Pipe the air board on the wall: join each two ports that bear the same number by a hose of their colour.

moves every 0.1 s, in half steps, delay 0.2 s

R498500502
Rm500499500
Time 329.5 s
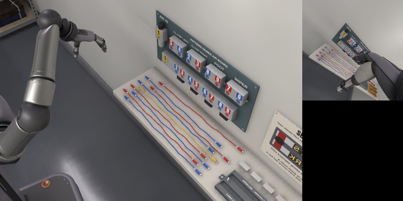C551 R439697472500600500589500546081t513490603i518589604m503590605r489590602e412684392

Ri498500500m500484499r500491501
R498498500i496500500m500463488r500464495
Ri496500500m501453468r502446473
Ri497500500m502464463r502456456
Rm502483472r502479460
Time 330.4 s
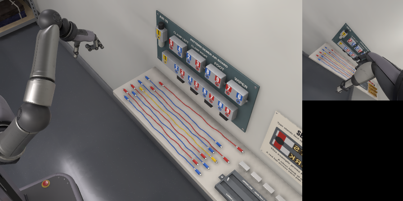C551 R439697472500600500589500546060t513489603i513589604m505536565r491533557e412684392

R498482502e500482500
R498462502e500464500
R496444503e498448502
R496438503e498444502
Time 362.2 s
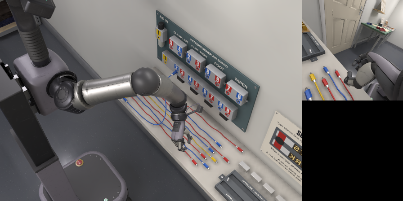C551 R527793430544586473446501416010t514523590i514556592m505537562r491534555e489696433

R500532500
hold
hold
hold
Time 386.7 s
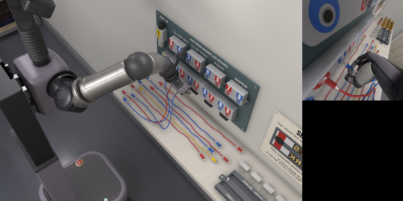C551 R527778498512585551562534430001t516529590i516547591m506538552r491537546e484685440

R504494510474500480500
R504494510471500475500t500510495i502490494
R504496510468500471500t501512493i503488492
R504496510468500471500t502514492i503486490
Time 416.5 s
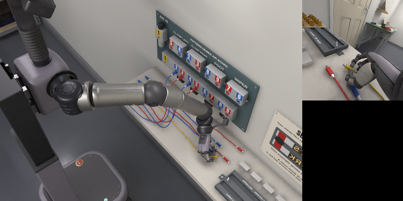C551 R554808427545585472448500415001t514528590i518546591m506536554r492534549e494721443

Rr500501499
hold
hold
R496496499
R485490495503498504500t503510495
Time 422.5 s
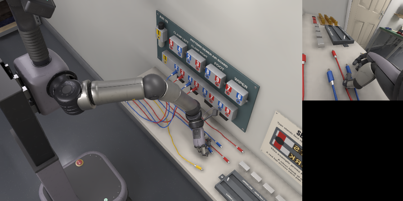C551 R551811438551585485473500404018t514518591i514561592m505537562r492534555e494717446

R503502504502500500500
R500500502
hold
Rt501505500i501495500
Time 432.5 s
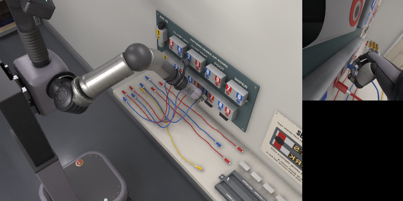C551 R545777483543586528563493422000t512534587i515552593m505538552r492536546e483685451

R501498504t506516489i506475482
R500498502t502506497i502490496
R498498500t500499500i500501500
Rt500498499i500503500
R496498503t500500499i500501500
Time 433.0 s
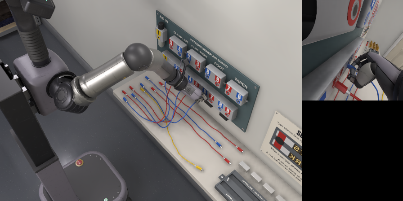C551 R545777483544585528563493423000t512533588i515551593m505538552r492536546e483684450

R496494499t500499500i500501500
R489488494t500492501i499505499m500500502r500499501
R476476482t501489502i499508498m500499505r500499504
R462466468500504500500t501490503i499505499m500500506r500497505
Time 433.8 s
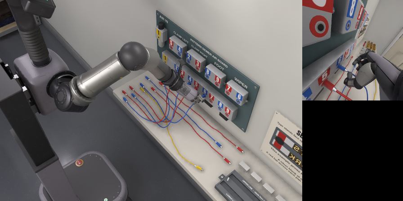C551 R539771477544585527562493421014t513522590i514559592m505537558r492533552e480679445

R511484388502540502500
R527496386502544500500m500500501r500500501
R539510388502544500500
R548522390502544500500
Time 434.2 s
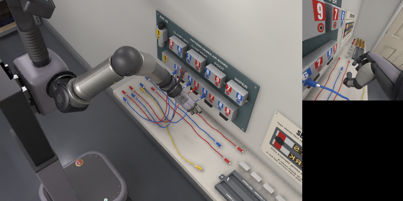C551 R538766458549585520545495411014t514521590i514558591m505536562r492534555e476674435

R555536399502544500500
R559550406504544499500
R559568421504546499500
R558582435504546499500
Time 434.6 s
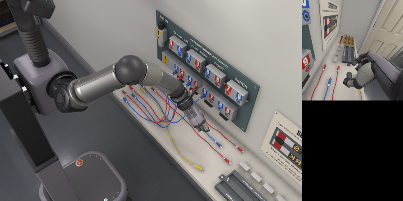C551 R546771440553585508520497402014t514521590i514558591m505536562r492534555e479678429

R552596452502544500500
R547606469502542500500
R536608486502538500500
R528604497502532500500
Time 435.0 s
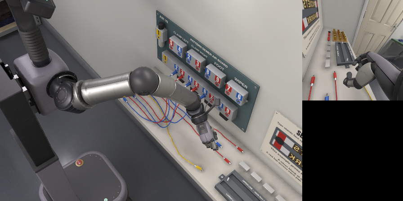C551 R556785428553585495493499400014t514521590i514558591m505536562r492534555e488692431

R517584505502520500500
R509560506502510500500
R503532506
hold
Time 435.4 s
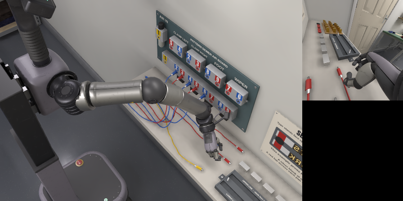C551 R561802427551585487476499403014t514521590i514558591m505536562r492534555e494712439

hold
hold
R511506496
R527516493500500498500
R535526490
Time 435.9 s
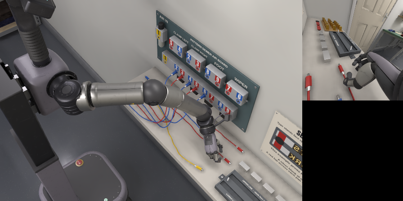C551 R562805428551585487475500403014t514521590i514558591m505536562r492534555e494717440

R533532492500502498500
R521530494
R508526497
hold
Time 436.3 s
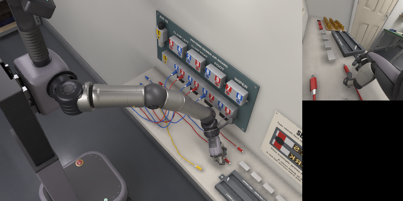C551 R568810426551585487475500403014t514521590i514558591m505536562r492534555e494728443

R498506500
hold
Rt501504500i501496500
Ri501495500
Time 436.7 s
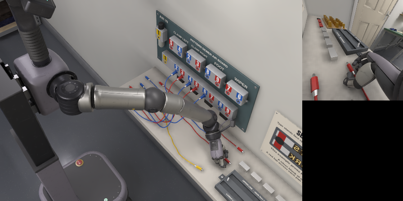C551 R568813426552585486474500403014t514521590i514558591m505536562r492534555e493731443

hold
Rt500503500i500495500
Ri500495500
hold
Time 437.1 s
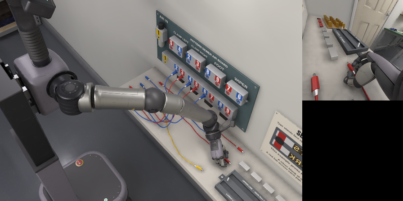C551 R568813426552585487474500403008t515524590i515554591m505536562r492534555e493731443

Rt500501499i501497498
Rt501507496i502493495m500500498r500500498
Rt501511494i502490493m500500497
Ri501491495r500500497
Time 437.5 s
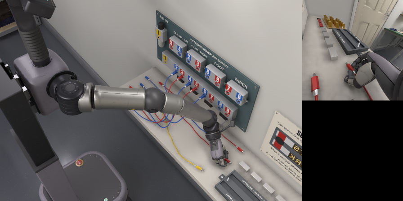C551 R568813426552585487474500403005t515526590i515550592m505536562r492534555e493731443

R496496501t502511496i502490496m500500497
R496484499t501508498i501493498m500500497r500500498
R495470497t501508497i501492497r500500498
R490458492m500500497r500500498
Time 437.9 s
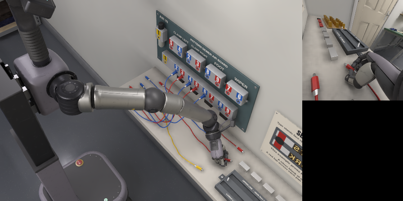C551 R568813426552585487474500403001t515528589i516548590m505536559r492534552e493731443

R483456487t502510496i501490495r500500498
R482466489
Ri499490495m500500498r500501498
Rt503511494
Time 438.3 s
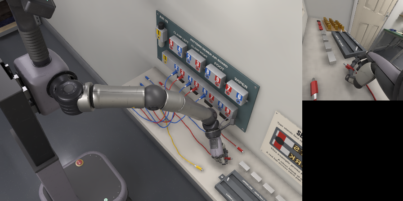C551 R567808425552585487475500403000t514529589i518547591m505537556r492534550e494724441

hold
Rt504512493m500501499r500501499
hold
hold
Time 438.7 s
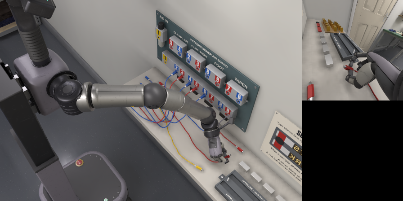C551 R566805424552585487474500403000t513529591i522545591m505537554r492535548e494720439

R500506502t505512493i495491495m500501499r500501499
R505518507
R510530510
R512534512t505512493
R508528509t502506497i498494496
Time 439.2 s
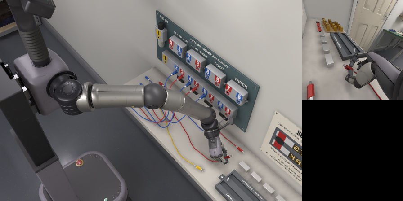C551 R567807424552585486474500403001t515529591i520546592m505538553r492536547e494724441

R503516506t499500500i500500499
Rt499498500i501501499
Rt500497500i502502499
Rt500496500i502503500
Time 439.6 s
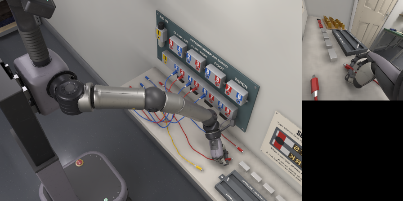C551 R568812426552585486474500403001t515529590i519547592m505538552r492536547e493729443

Rt499492501i500510501m500499503r500499503
Rt500494500i497509500m500498506r500498505
Rt500497500i496507500m500498506r500498506
Ri495503500m500499506r500499505
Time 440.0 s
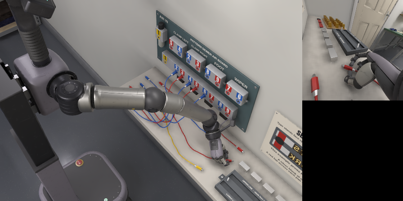C551 R568812426552585487474500403010t514522591i521553592m505538554r492536548e493730443

Rm500500504r500500504
R494488501m500501503r500500502
R486472502i499500500
R473462507i499500500
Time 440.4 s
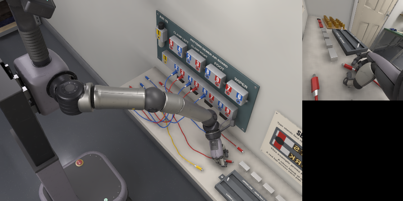C551 R568812426552585487475500403013t514521591i516558592m505536560r492534554e493730443

R459458509m500500501
R459468509
R473480507r500500501
hold
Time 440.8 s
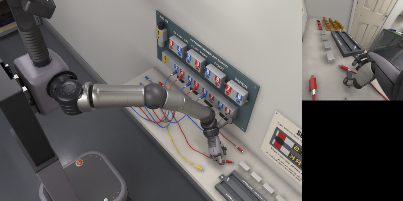C551 R565807427552584487475500403014t514521591i515558592m505537562r492534555e494721441

R496498501
hold
hold
R502500498500492502500t500501500i500499500
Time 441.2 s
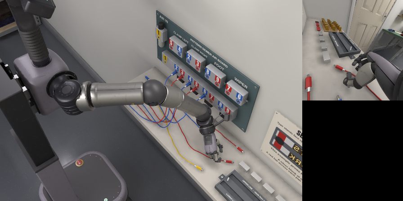C551 R562805427552584487475500403014t514521591i514558592m505537563r492534556e494717440

R510504496499484506500t501507498i501494498m500500499r500500499
R519510491500474510500t500503500i500497500m499500500
R524512488500468512500t500508497i501492497m500500499
R528514487502464514500t500499501i500501501m500500501
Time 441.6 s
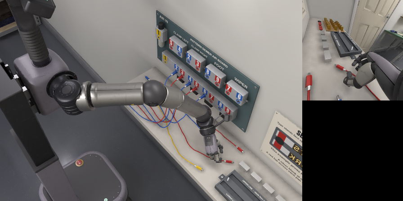C551 R563806427551586489480500402009t515524590i515555591m505537562r492534555e494717439

R528514487502464514500r500500501
R523518490500470512500m500500501
R515520493499478508500
R506522497
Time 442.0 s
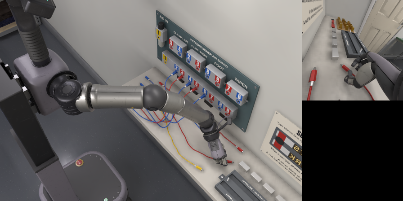C551 R567809425544590500500500400008t515525591i515554592m505537563r492534555e494719436

R502520498
hold
hold
hold
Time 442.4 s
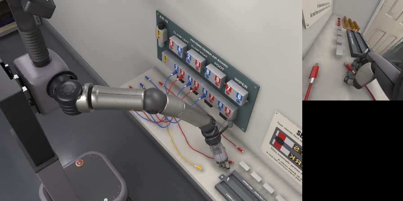C551 R569813424542591502507499400009t515524591i515555592m505537563r492534556e494723436

Rt500504500i500496500
Rt500505500i500495500
Ri500495500
Ri500495500
Rt500500498i501496498m500500499r500500499
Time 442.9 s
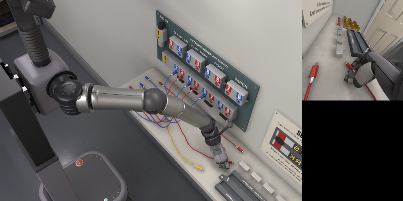C551 R569813424542591503507500400004t515528591i515551592m505537563r492534556e494723436

Rt501509494i503489493m500500498r500500498
Rt502517489i504483488m500500497r500500497
R498498502t501513493i501488493m500500497
Rt501509496i499491496m500500497r500500498
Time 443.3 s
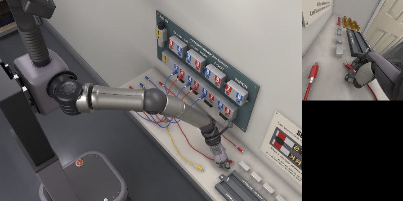C551 R569813424542591503507500400000t515529589i518548590m505537561r492534554e494723436

Rm500500497r500500498
R498498500t502510495i501490495r500500498
R496486501t502512494i502488494m500500497r500500498
R495472497t503515492i503486492r500500498
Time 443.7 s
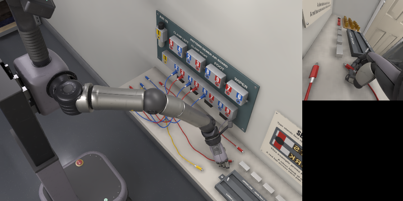C551 R569813424542591503507500400000t514529589i515548591m505537558r492534552e494723436

R488458492t503514493i503487492m500500498r500500498
R481456487t502509495i501491494m500500498r500500498
R482466489i502492495m500500498r500501498
R489482494m500501498
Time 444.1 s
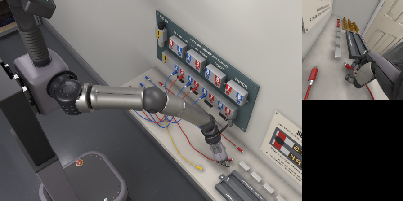C551 R568809424542591503507500400000t515529590i515547591m505537555r492534549e494720434

Rr500501499
hold
hold
R494484501502498500500i500491494r500501499
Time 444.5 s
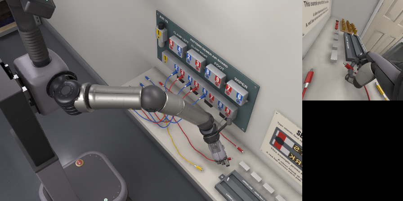C551 R567806423542591503507500400001t515529590i517547592m505538553r492535548e493715432

R490466502506496501500
R482434503513490504500e484434454
R473410507519484507500e469414428
R462394517526478508500t502510495e454404413
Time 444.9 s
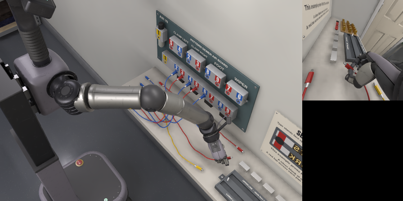C551 R566803423542591505508502400001t515529590i516547591m505538553r492536547e493713430

R452392527530476509500t503513493i502489492
R445398544532474511500t503515492i502487491
R441410557532474511500t503517490i503485489
R440424572532474511500t503519488i504484488
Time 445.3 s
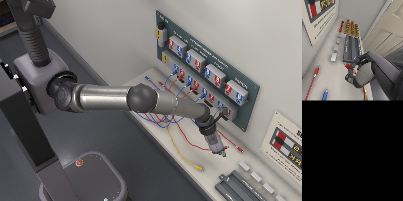C551 R558784427535590526522519404001t516529590i516547591m505538553r492536547e484694413

R439440580530474511500t503521486i504482486
R443460589530476509500
R446476595528476509500
R455494601528476509500t503519487i504483488
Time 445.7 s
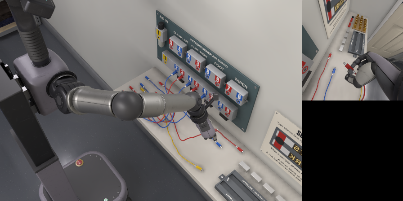C551 R549773439525586545533536413000t516529590i516547591m505538553r492536547e477690405

R463510604528476509500t502515490i503487491m500501499
R478526603526478508500t502511494i502491495r500501499
R488536595522482508500t502509495i502493496
R499534575515488505500t502512493i502490494
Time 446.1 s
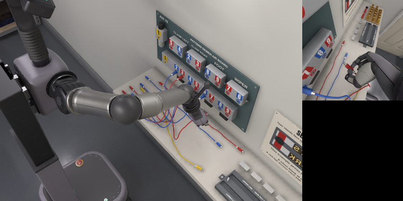C551 R541773456514578561542551425001t516529590i516547591m505538552r492536547e476691402

R503526552t502514491i501487491r500499500
R503514528t502516490i502486490m500499501r500499501
R500506512502500500500t501512493i502490493m500499500
Rt501509495i501492495
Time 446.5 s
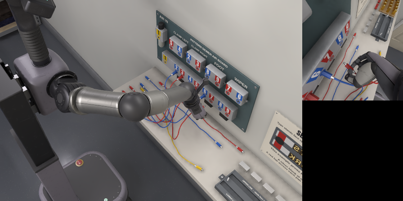C551 R541778469507573568545558432001t516529590i515547591m505539552r492537546e481695407

Ri501492495
R498498500
hold
hold
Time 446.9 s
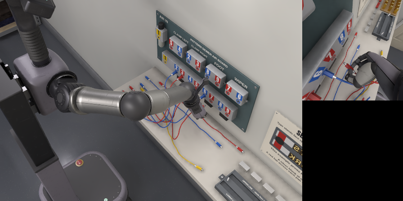C551 R541779470507573568545559433001t516529590i515547591m505538552r492536547e482695409

hold
hold
hold
hold
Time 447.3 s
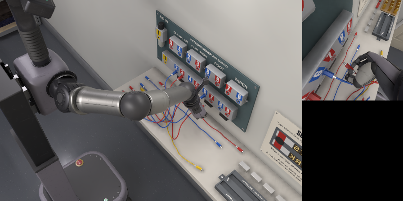C551 R541779469507573568545559433001t516529590i516547591m505538552r492536547e482695409

hold
hold
hold
hold
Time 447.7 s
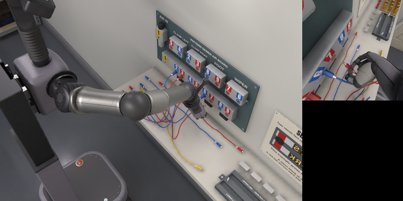C551 R541779469507573568545559433001t516529590i516547591m505538552r492536547e482695409

R507496507500492500500
R518494511500486500500
R529492517500480500500
R534492522500478498500
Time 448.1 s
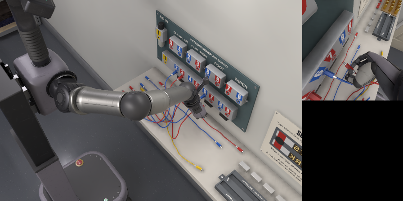C551 R542778470505573568546559434001t516529590i516547591m505538552r492536547e482695409

R530492521493482493500
R521494517486490488500
R512496512476498480500
R506496509471500475500
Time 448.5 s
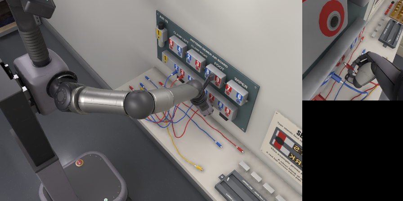C551 R547778473499574567555557438001t516529590i516548591m505538552r492536547e484698412

R504494510466502469500t502511494i502489493m500500501
R506494509466502469500t503513493i503487492
R506492509471502473500t503515492i503485490
R504494510480500477500t503517490i503483488
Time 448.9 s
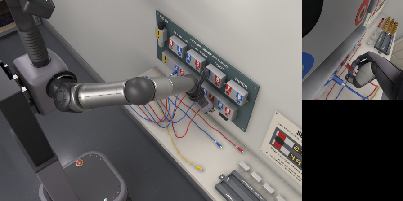C551 R548778473510584553561537430000t515530589i516548591m505538552r492536547e485692421

R503494508489500486500t504519488i505482486e498484535
R503494508495500493500t504520487i505481485e498490521
R503494508
hold
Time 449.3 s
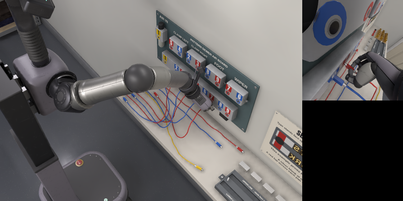C551 R549778473520588543564521427000t515530589i515548592m505538553r492536547e485687429

hold
R506494509510500500500t505522484i506478481
R508492513519502503500t505525481i507476478
R511490514530502509500t506527479i508474476
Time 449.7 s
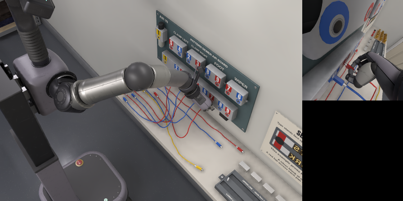C551 R549778473520588543564521426000t515530590i515548592m505538553r492536547e485687431

R511486514535502516500
R511486514538502522500i508473475
R513484514539502524500
R513484514536502520500t506526478
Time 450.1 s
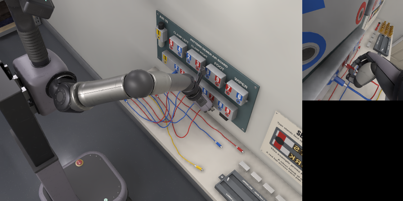C551 R549777474515582556561536430000t514532590i515549592m505538553r492536547e485689425

R513484514529500515500
R511484516515500503500
R510484521498500490500t507524478i508471473
R508484523484500478500
